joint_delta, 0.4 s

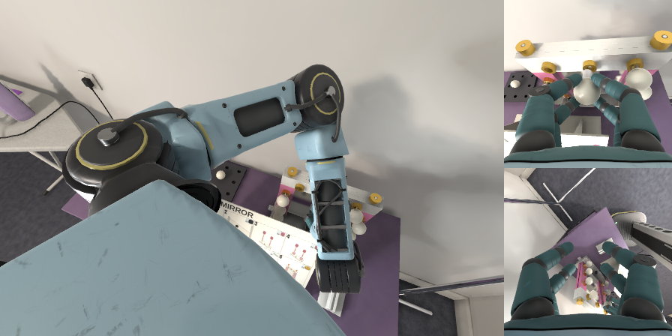R joints 68 58 -64 106 -99 101 51, 464 -262 1183, -1 0 -100, -100 9 0, 39, tips 18 -27 131, 19 28 131, -19 27 131, -19 -27 131. L joints 86 3 -132 113 46 -103 -118, 398 113 1044, 65 47 -60, 52 -85 -10, 11, tips 20 12 130, 19 -16 130, -19 -17 131, -19 14 130. Torso joints 916. Base. Head 52 56. Camera 98 54 1604, 34 44 -83, 79 -61 0

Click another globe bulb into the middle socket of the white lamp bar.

R500500500500500500500499t500500500i500500500m500500500r500500500 L466460457456463482520489t499491496i500514494m500517493r500486494 B500500500 E499500
